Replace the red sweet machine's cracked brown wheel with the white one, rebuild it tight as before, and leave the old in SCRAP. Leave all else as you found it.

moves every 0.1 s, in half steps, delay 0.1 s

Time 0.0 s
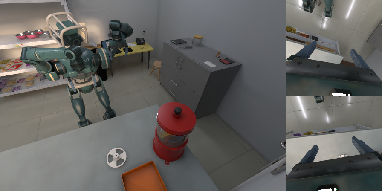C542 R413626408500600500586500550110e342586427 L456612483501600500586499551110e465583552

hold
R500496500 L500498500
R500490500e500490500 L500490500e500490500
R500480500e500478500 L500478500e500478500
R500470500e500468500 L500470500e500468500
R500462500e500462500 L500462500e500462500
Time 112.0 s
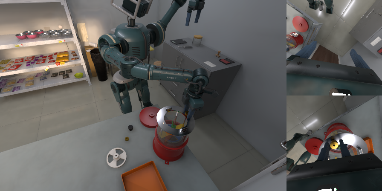C542 R556629361500600500513500401033e485578386 L580556495500600500569499572110e569529564

hold
R500500500500492500500
R500500500500456500500
R500500500500418500500
R500500500500400500500e500498500
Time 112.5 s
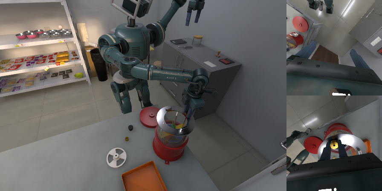C542 R556629361500600500527500404022e485578386 L580556495500600500569499572110e569529564

R500500500500396500500
R500500500498398500500
R500500500498398500500
R500500500498396500500e496498499
R500500500498396500500
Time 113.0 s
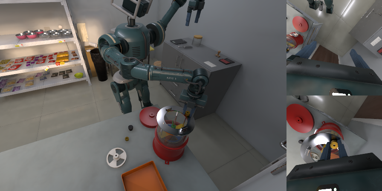C542 R556629361500600500595500468022e485579386 L580556495500600500569499572110e569529564

R500500500498396500500
R500500500498398500500
R500500500498396500500e500494500
R500500500498396500500
R500500500498398500500
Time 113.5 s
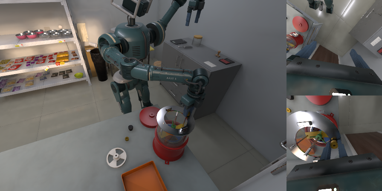C542 R556629361500600500579500561022e485578386 L580556495500600500569499572110e569529564

R500500500498396500500
R500500500498396500500
R500500500498398500500e500494500
R500500500498398500500
R500500500498396500500
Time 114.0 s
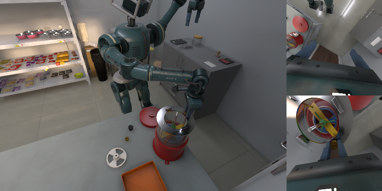C542 R556629361500600500494500600022e485579386 L580556495500600500569499572110e569529564

R500500500498396500500
R500500500498396500500
R500500500498398498500e495498497
R500500500498396498500
R500500500498396498500
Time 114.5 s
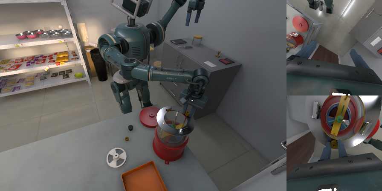C542 R556629361500600500414500551022e485579386 L580556495500600500569499572110e569529564

R500500500498396498500
R500500500498398498500e495496497
R500500500498396500500
R500500500498398500500
R500500500498404500500
